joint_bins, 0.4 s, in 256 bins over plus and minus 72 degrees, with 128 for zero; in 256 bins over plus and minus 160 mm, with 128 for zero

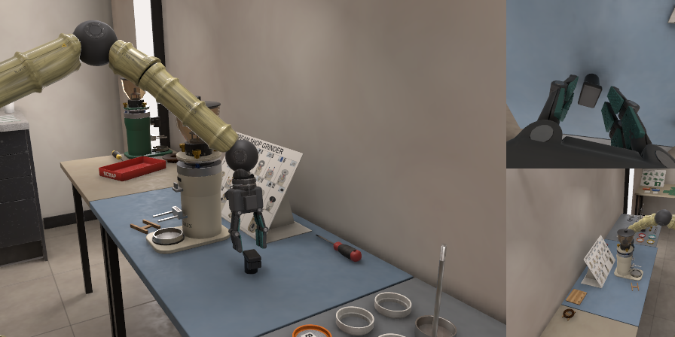R joints 117 -14 -34 85 35 -44 65, 837 -401 79, -3 -21 -98, 99 -12 0, 54. Torso joints 605. Base. Camera 340 -1403 594, 44 86 -27, 89 -46 -1

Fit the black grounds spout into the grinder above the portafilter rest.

125 129 129 127 128 130 128 122 128 128 128 128
